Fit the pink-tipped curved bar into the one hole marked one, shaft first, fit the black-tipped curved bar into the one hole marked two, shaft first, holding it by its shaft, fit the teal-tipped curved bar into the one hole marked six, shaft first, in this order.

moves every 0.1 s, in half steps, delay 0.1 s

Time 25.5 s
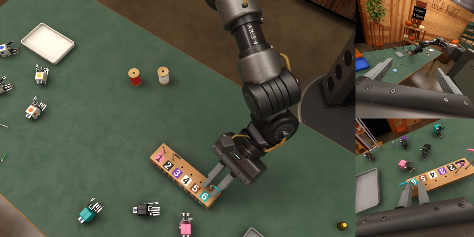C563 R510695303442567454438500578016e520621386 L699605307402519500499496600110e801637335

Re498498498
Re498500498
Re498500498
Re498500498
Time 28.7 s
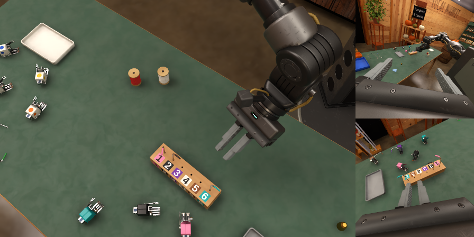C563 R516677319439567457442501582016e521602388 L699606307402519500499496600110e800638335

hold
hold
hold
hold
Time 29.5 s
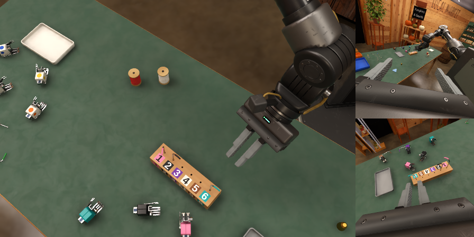C563 R522673313442567454437500578016e526588378 L699605307402519500499496600110e800637335

hold
hold
hold
hold
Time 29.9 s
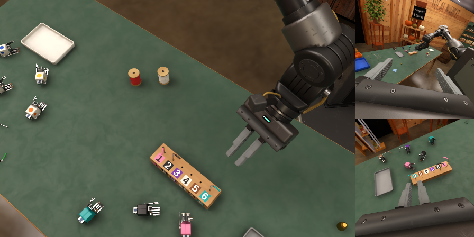C563 R522673314442567454437500578016e525588378 L699605307402519500499496600110e800637335

hold
hold
hold
R500500500
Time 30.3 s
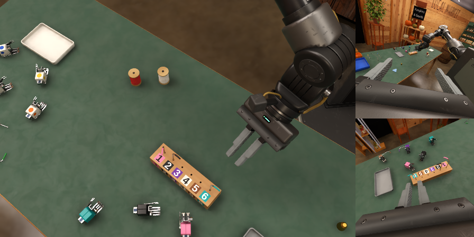C563 R522673314442567454437500578016e525588378 L699605307402519500499496600110e800637335

hold
hold
hold
hold
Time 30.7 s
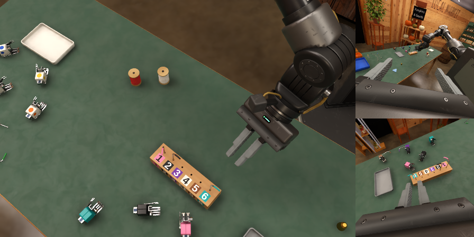C563 R522673314442567454437500578016e525588378 L699605307402519500499496600110e800637335

hold
hold
hold
hold
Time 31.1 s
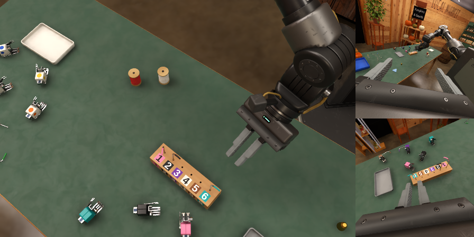C563 R522673314442567454437500578016e525588378 L699605307402519500499496600110e800637335

done
